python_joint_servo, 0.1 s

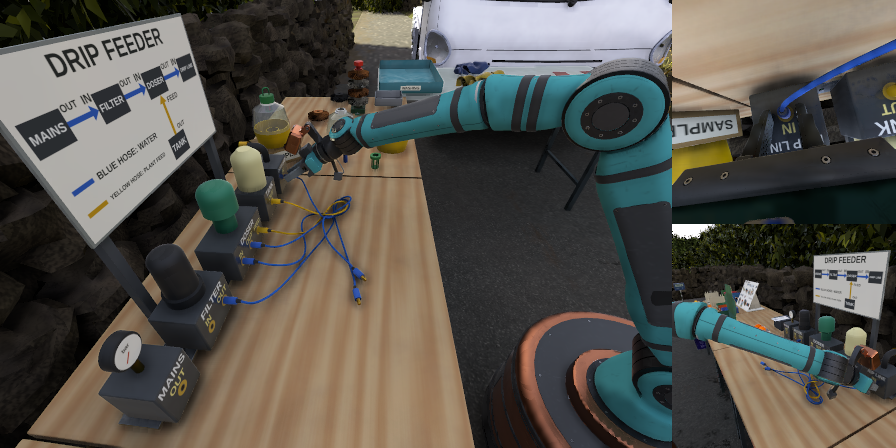R joints 37 29 84 59 29 -74, 930 -530 831, 81 -8 -58, 11 99 1, 30. Camera 760 292 1308, 3 -77 -64, -100 -1 -4
arm.servo_j([0.639, 0.512, 1.458, 1.028, 0.512, -1.289])
arm.gripper.move(0.030)

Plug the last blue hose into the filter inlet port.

arm.servo_j([0.670, 0.475, 1.471, 1.051, 0.634, -1.376])
